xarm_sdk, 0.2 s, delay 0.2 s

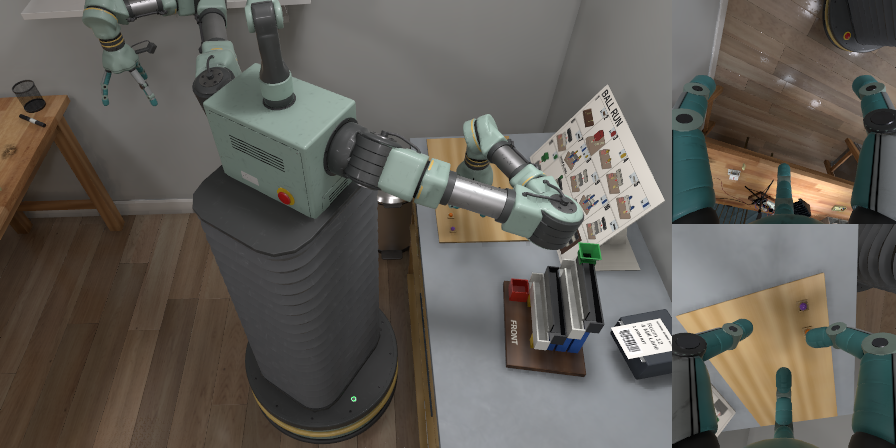R 315 -330 107, 0 0 -100, 19 98 0, 57, tips 0 -44 146, 28 16 135, -28 16 135. L 50 607 280, 0 0 -100, 0 -100 0, 142, tips 0 82 147, 71 -41 147, -71 -41 147. Base. Camera -608 -653 1170, 49 42 -77, 58 -81 -7
right.set_servo_cartesian([315.1, -330.3, 106.8, -180.0, 0.0, 168.9])
right.set_gripper_position(338)
right.move_thumb(0.0, -44.4, 145.6)
right.move_index(28.4, 16.1, 135.2)
right.move_middle(-27.7, 15.7, 134.7)
left.set_servo_cartesian([49.6, 607.4, 279.7, 179.9, 0.2, -0.1])
left.set_gripper_position(850)
left.move_thumb(0.0, 82.0, 146.6)
left.move_index(71.1, -41.1, 146.5)
left.move_middle(-71.1, -41.0, 146.5)
base.move(0.0, 0.0, 0.0)

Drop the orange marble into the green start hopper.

right.set_servo_cartesian([331.3, -276.1, 60.9, -179.9, 0.2, 174.0])
right.set_gripper_position(187)
right.move_thumb(0.0, -26.8, 133.1)
right.move_index(18.2, 10.5, 133.0)
right.move_middle(-17.7, 10.2, 133.0)
left.set_servo_cartesian([49.6, 608.0, 279.3, 179.9, 0.1, -0.1])
